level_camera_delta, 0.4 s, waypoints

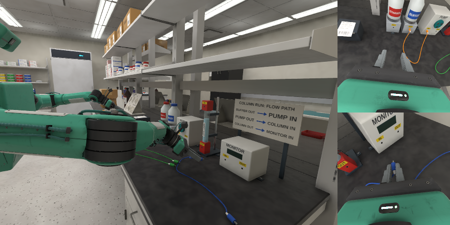R 137 322 658, 82 58 -4, -5 0 -100, 12. L -359 199 1177, 79 53 29, 35 0 -94, 43. Base. Camera 1293, 0 18 98, 100 -2 0

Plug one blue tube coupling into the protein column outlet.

R476510614501443499488 L500501500 B500500500
